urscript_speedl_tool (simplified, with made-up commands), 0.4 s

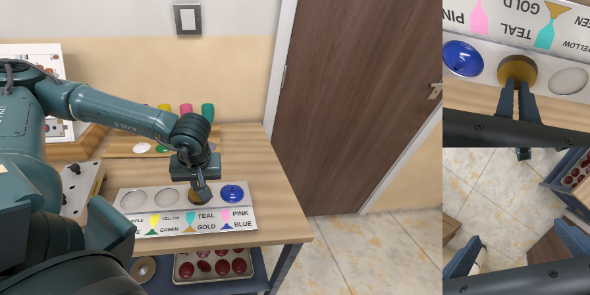R 401 118 61, 0 100 0, -82 0 57, 110. L -59 396 342, -3 97 26, -100 -1 -7, 9. Base. Head 35 38. Camera 451, 0 61 79, 100 0 0

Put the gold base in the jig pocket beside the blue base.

right: speedl(in_tool([0.000, 0.000, 0.000, 0.00, 0.00, 0.00]), a=5)
right: rq_move(0)
left: speedl(in_tool([0.012, -0.002, 0.023, 0.00, 0.00, 0.00]), a=5)
left: rq_move(240)
set_base([0.000, 0.000, 0.000])
set_head([0.00, 0.00])
